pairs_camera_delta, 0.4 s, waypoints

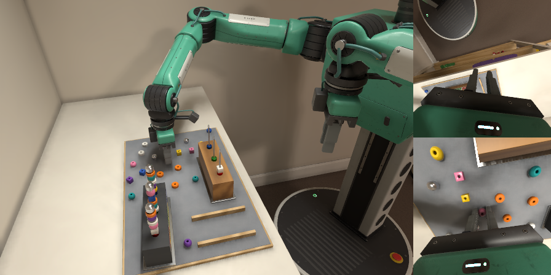R -123 64 893, 2 82 57, 24 55 -80, 19. L 248 10 579, 2 82 57, -22 56 -80, 20. Camera 587, -3 -82 -57

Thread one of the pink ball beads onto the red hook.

R: position x=+32 y=-38 z=-61 grip=-4 | L: position x=+0 y=+0 z=+0 rotation rx=-0.1 ry=+0.0 rz=+0.0
